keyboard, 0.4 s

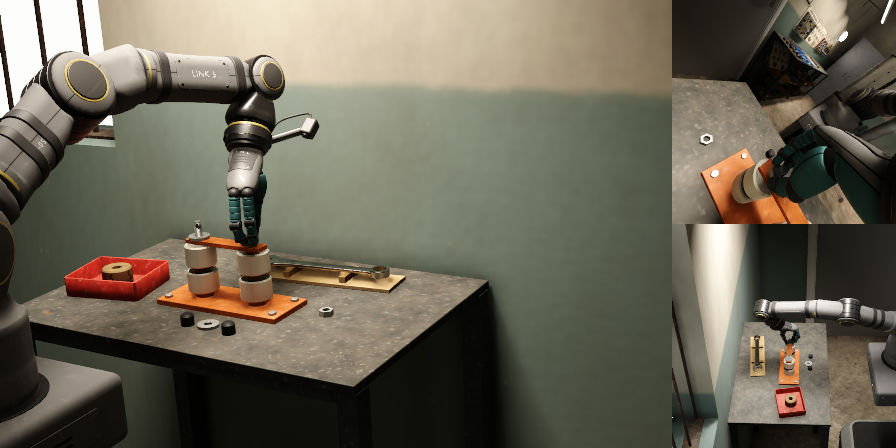R -139 414 1374, 1 100 0, -26 1 -97, 10, tips 11 27 104, 20 50 105, 5 50 105. Base. Camera 1319, -2 28 96, 100 6 0

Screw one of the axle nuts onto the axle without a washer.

> z3 thumb -3 -16 4 index 1 9 2 middle 0 7 2
